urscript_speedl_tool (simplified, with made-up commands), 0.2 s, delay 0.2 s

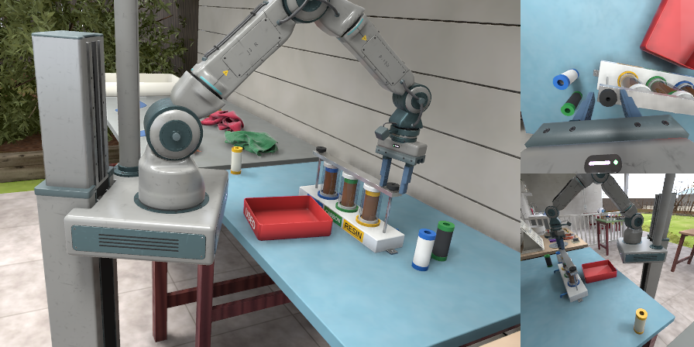R 367 382 1047, -1 100 0, -66 -1 75, 46. Base. Camera 557, 3 34 94, 100 -7 0

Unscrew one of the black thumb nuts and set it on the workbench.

speedl(in_tool([0.000, 0.000, 0.000, 0.00, -0.02, 0.00]), a=5)
rq_move(203)
set_base([0.000, 0.000, 0.00])
